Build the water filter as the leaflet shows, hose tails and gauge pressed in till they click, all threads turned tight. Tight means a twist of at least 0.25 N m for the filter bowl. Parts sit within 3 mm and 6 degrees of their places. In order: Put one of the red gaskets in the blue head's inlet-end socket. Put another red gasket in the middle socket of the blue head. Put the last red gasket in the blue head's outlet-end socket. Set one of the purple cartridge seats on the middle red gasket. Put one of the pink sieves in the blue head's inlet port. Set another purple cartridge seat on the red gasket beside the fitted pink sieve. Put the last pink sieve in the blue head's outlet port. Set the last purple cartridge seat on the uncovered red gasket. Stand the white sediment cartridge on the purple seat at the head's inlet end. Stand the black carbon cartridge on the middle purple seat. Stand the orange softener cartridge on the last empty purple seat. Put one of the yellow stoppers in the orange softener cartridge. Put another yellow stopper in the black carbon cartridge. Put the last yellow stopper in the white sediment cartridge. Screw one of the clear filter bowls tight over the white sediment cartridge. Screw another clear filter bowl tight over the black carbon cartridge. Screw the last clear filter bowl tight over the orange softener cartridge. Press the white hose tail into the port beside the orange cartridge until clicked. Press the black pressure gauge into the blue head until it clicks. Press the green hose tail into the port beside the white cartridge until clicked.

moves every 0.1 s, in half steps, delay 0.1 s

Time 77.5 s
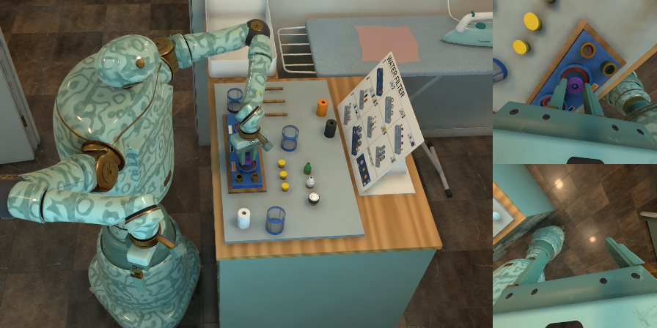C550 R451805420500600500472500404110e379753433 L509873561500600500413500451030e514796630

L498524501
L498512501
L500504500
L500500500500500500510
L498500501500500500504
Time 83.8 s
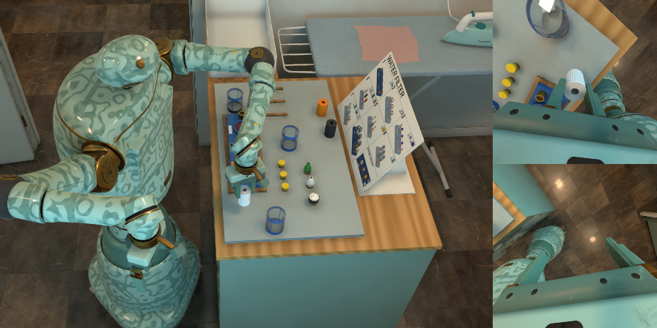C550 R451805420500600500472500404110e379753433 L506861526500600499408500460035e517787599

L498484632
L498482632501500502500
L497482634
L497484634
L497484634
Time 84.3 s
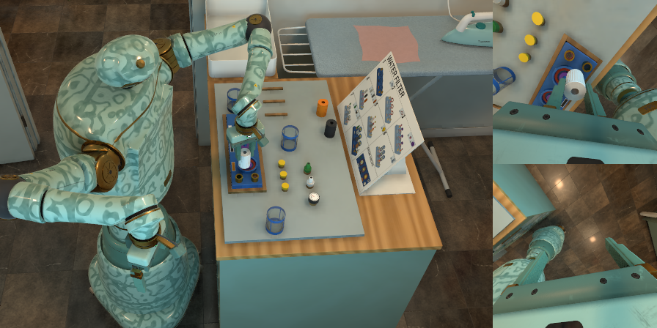C550 R451805420500600500472500404110e379753433 L506856560500600499408499460035e510785635

L498482632
L496484630
L497486624
L496490606
L497498583500500500500
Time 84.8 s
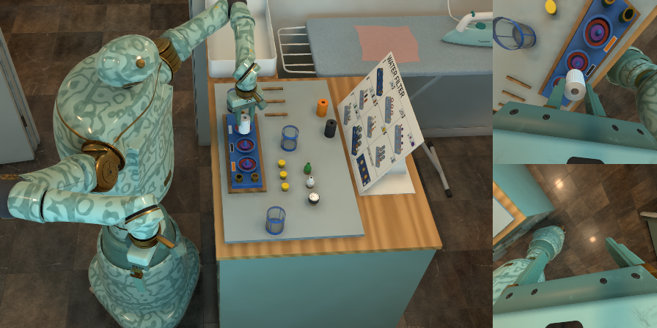C550 R451805420500600500472500404110e379753433 L506852593500600499408500460035e488791666

L499516554
L500532532503500500500
L500534514
L500524503
L498514501
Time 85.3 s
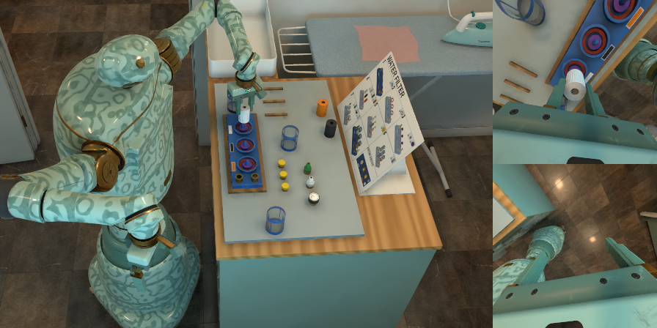C550 R451805420500600500472500404110e379753433 L506857603500600499408499460035e481796672

L498506501
hold
hold
hold
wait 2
L500514500
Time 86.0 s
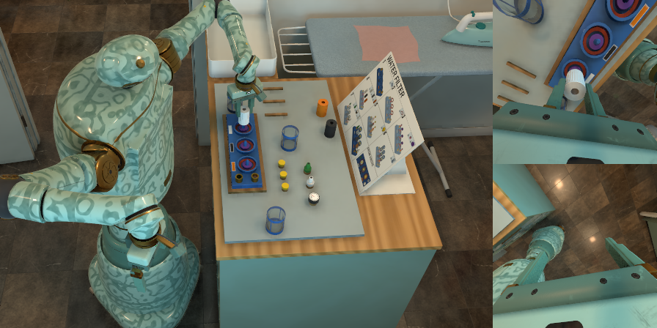C550 R451805420500600500472500404110e379753433 L506859604500600499408500460035e481796672

L499528498
L499532498
L500526500
L498516501
L498508501
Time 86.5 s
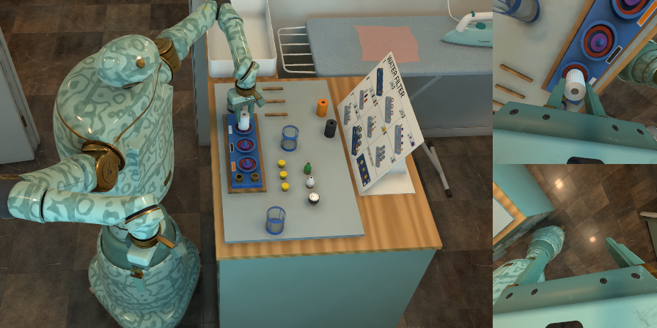C550 R451805420500600500472500404110e379753433 L506865603500600499408500460035e482798671

L500504500
L500502500500500500511
L500500500
hold
hold
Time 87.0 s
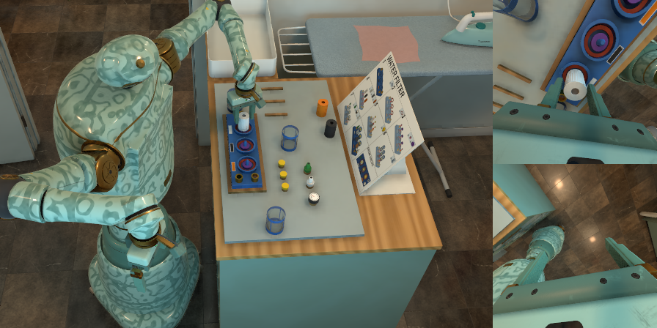C550 R451805420500600500472500404110e379753433 L506866603500600499408500460046e482798671

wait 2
L500478500
L500458500
L507448500
L520452501500500500507
L546470502
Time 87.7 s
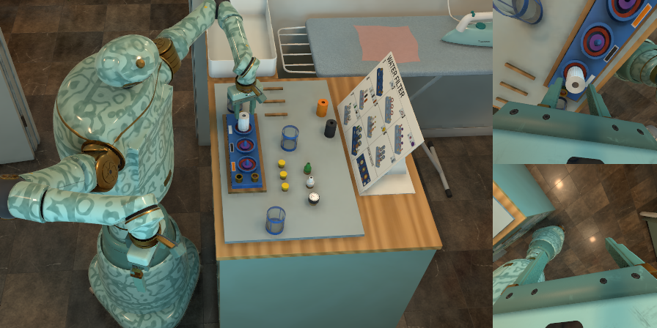C550 R450805420500600500472500404110e379753433 L507858603500600499408500460049e482796671

L573490502
L600504503
L620510503
L631510505500500497500
L629512506e553490450
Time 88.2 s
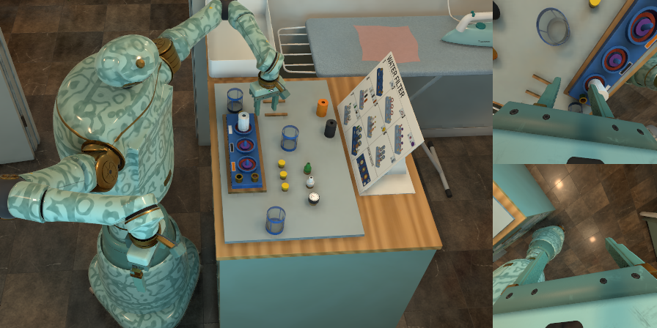C550 R451805420500600500472500404110e379753433 L531856604499600499408499460053e493794663

L628510505e556492441
L631510505e559502431
L630510504
L626512504
L614512505
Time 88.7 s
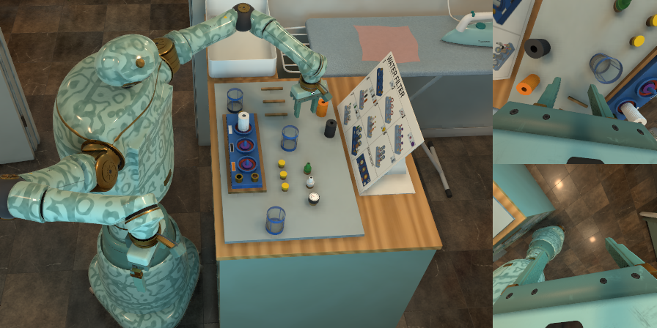C550 R451805420500600500472500404110e379753433 L565859604499600499408499460053e508795643

L594512505502500496500
L564522504
L538532502
L518530502
L507522503
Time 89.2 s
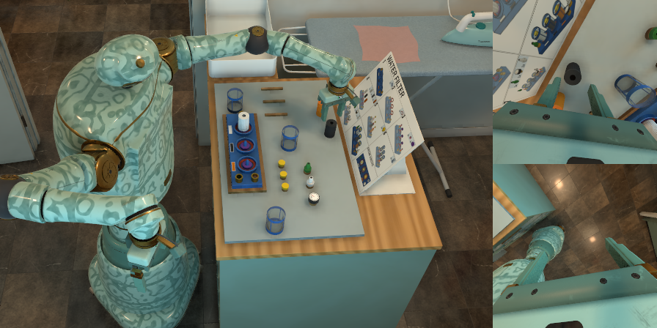C550 R451805420500600500472500404110e379753433 L584865605500600499409500460053e515801627

L501514502
L500508500
hold
hold
hold
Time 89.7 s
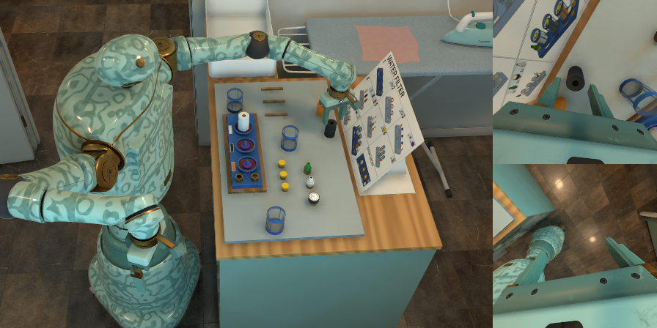C550 R451805420500600500472500404110e379753433 L584867605501600499409500460053e515803626

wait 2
L498514501
L497528502
L497534502
L498528501
L499520498
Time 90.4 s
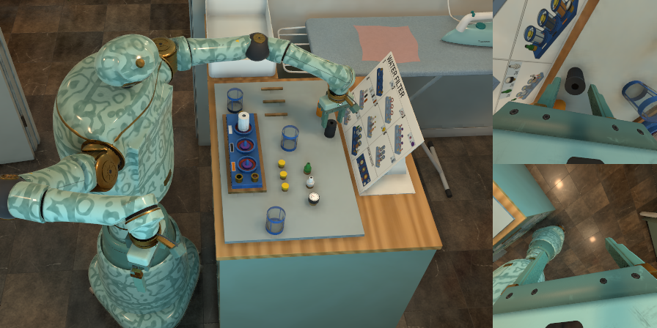C550 R451805420500600500472500404110e379753433 L584873605501600499409500460053e515806626

L499508498
L500502500
hold
hold
hold
L500500500500500500480
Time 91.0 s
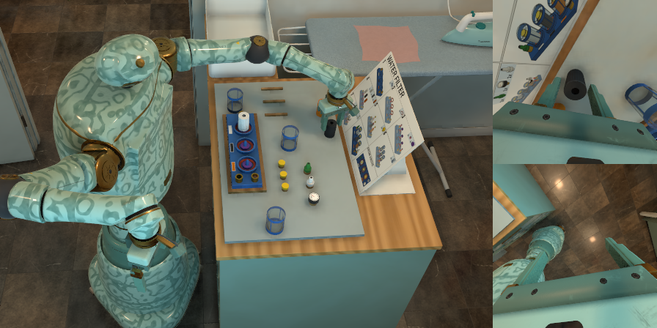C550 R451805420500600500472500404110e379753433 L584875605501600499409500460053e515807625

hold
hold
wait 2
L497500500500500500496
hold
hold
